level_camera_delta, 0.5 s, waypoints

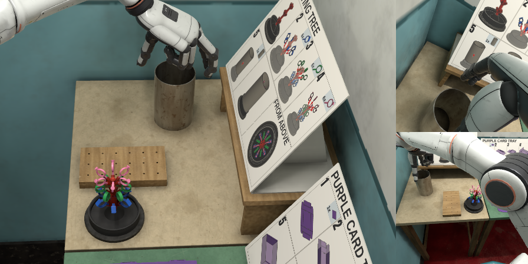R 4 981 1255, 1 100 8, 100 0 -9, 136, tips 21 -15 176, 34 145 178, 9 147 178, -14 57 94, -30 55 85. Base. Camera 1157, 4 69 72, 100 -6 0

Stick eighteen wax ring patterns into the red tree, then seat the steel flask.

R500546498500500500486t500509501i500491500m500489500r500500499l500500500 B500500500
